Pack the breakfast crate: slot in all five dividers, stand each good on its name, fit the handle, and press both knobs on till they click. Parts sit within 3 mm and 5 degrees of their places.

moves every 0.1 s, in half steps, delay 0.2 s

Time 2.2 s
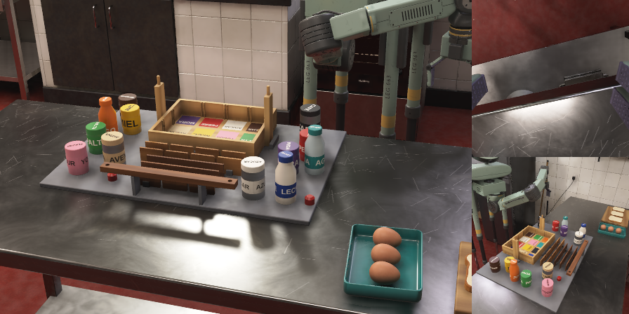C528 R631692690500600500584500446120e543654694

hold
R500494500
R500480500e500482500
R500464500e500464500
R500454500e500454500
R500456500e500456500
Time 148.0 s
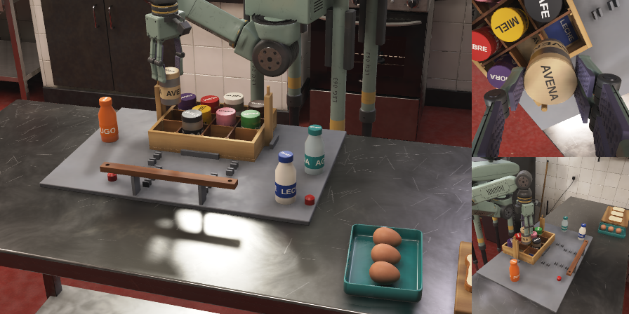C528 R449669682499600499426498433050e439643765

R501586504
R500586502
R500566502e496526513
R500542500e506498513
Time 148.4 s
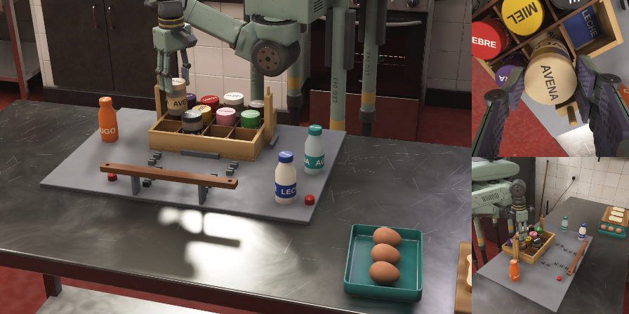C528 R451682688500600500426500433050e439651773

R500522500e512482510
R500510500500498500510e512480508
R500504500500500500508
R500500500
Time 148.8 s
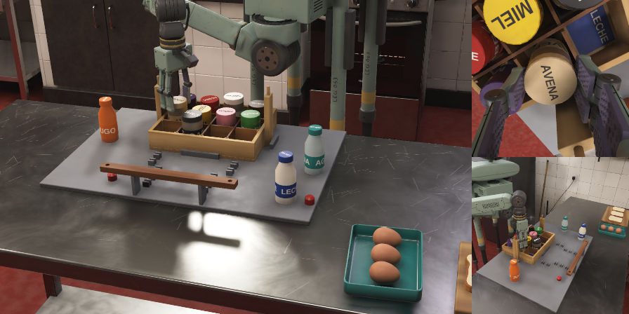C528 R451693688500600500426500433050e439652775

R500500500500500500500
hold
hold
R500478500
R499454494
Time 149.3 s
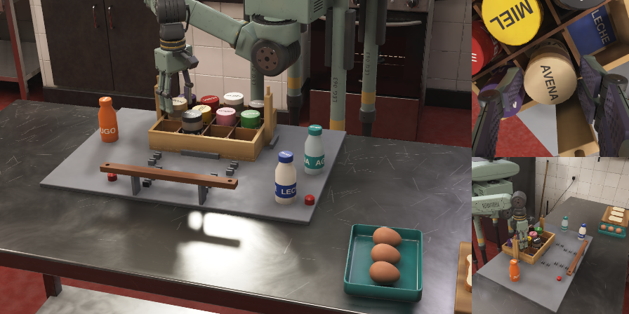C528 R451694688500600500426500433058e440651776

R495444470500498500500
R484448446500494500489
R456462439500486500500
R429472446500476500500
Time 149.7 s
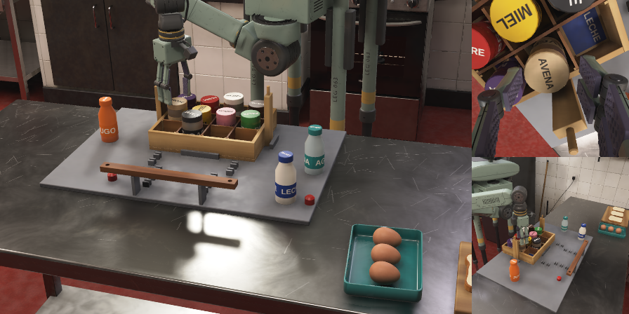C528 R450685686500600500426500432058e440647772

R409480470500468500500
R400484498500464502500
R394484521500462502500e494514503
R398486533500464502500e507494515
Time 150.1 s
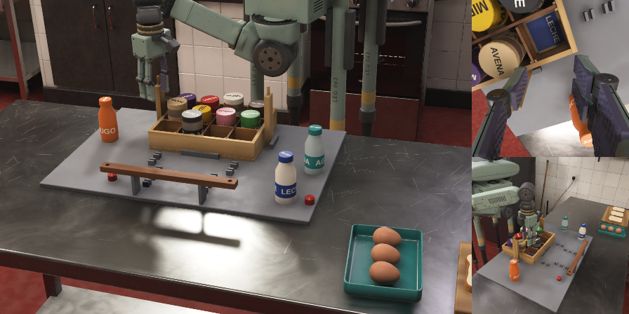C528 R437679675501600500438501421047e436646760

R401494536498468502500e507492517
R410504532498472502500e499506508
R437518522500482502500
R465526510500492502500
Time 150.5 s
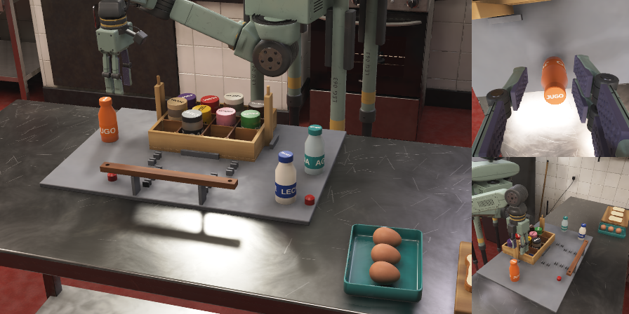C528 R415676680501600500461500408047e436647761

R486516502
hold
hold
R500528500e502502510
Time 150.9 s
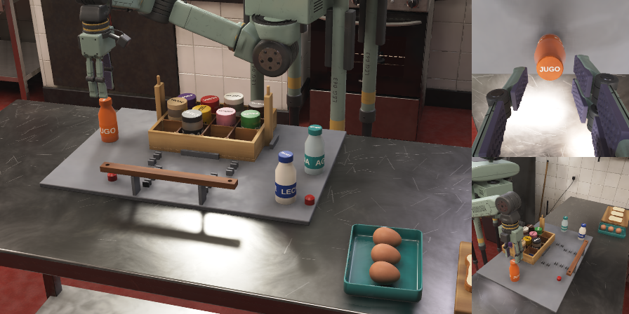C528 R406679682500600500469500405047e435650762

R500550500500500500476e505498517
R498544502e504498513
R500520502
hold
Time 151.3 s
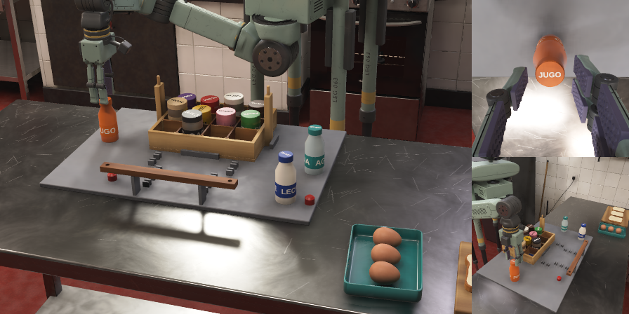C528 R406685682500600500469500405047e436650763

R500502500
hold
hold
hold
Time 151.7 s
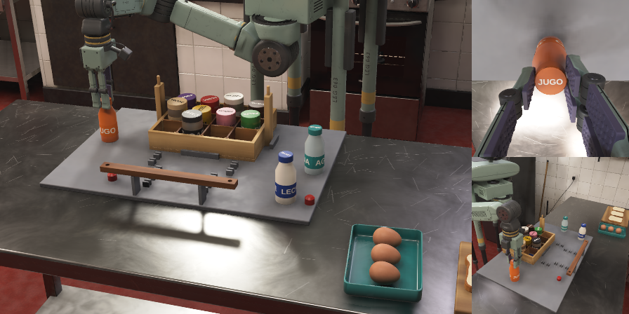C528 R406688683500600500469500405030e436650764

R500500500500500500490
hold
hold
R500478500
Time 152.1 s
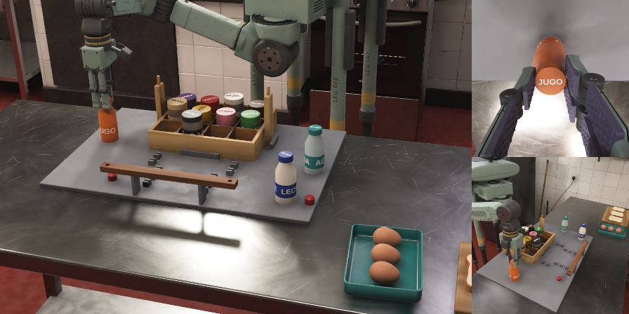C528 R406688683500600500469500405029e436650764

R502456500
R511444496
R527442491
R554446482
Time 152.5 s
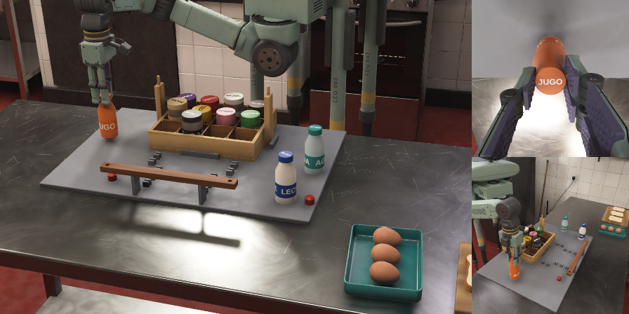C528 R406683683500600500469500405029e437648763

R581454475
R593460473
R597460472e507478482
R595462473e499490474
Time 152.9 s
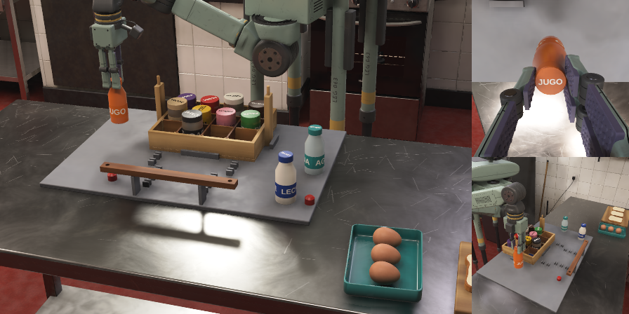C528 R417672679499600500469500405029e439642761

R594464471e501486469
R596466471e509474470
R594470471e511472470
R596482471e497494458
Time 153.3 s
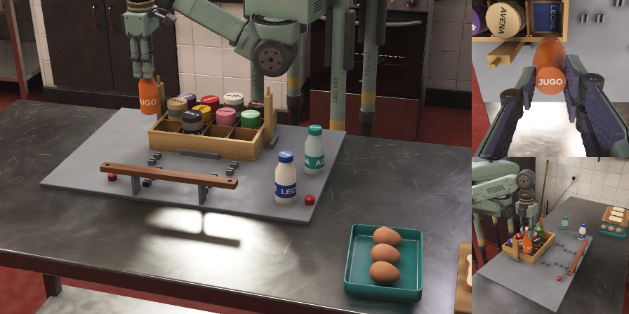C528 R437664673499600500469500405029e440638757

R598494470e494500454
R600502470e505486459
R600502470e513478457
R598508470e502496443
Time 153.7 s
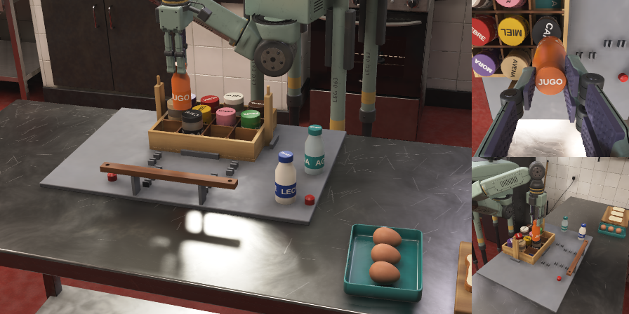C528 R459660667499600500469500405029e441635748

R598516470e496506434
R591524474e493516428
R579530478e497514438
R556544482e497512462
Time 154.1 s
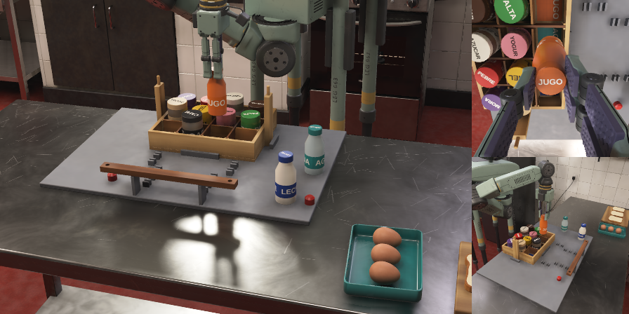C528 R480662661499600500469500405029e442632736

R527558491
R508570497
R502574500
R500556500
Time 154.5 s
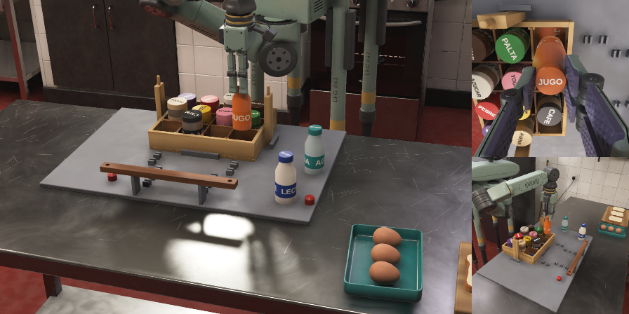C528 R493671658499600500469500405029e441635727

R500538502
R498518500
R498508500500500500511
R500504500
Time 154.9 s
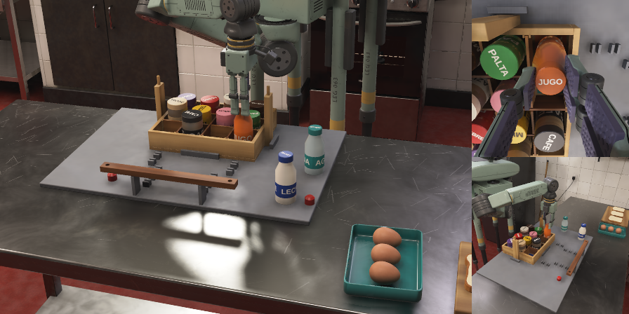C528 R493684658500600500469500405029e438641727

hold
hold
hold
hold
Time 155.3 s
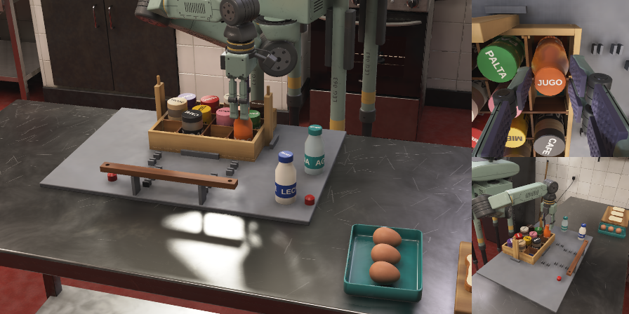C528 R493686657500600500469500405040e438641727

R500478500500500500508
R502458498
R515452491
R531454480e514496451
R556468463e521496427
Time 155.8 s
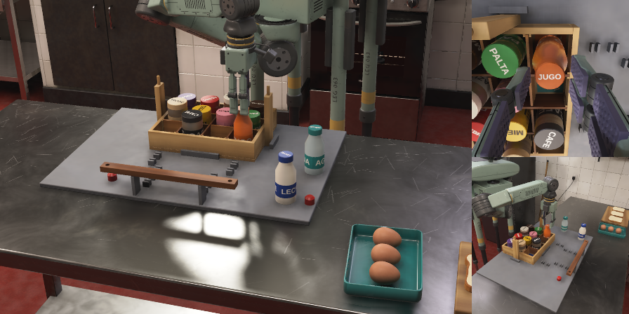C528 R493681657500600500469500405044e439639727

R576482450e532496405
R586492446e541498399
R587498444e549494408
R589502443e552502407
